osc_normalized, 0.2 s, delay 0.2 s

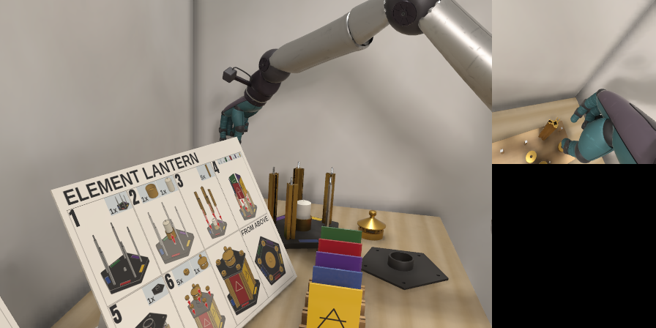R 710 -289 993, 11 14 -98, 72 -70 -1, 16, tips 15 25 125, 15 69 126, 6 43 74, -10 40 66, -21 39 60. Base. Camera 432 821 1255, 20 -94 -26, -98 -21 3

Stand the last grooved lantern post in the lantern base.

[0.019, 0.002, -0.026, 0.005, -0.008, -0.103, 0.65, 0.000, 0.000, 0.000, 0.000, 0.000, 0.000, 0.000, 0.000, 0.000, 0.000, 0.000, 0.000, 0.000, 0.000, 0.000, 0.000, 0.000, 0.000]
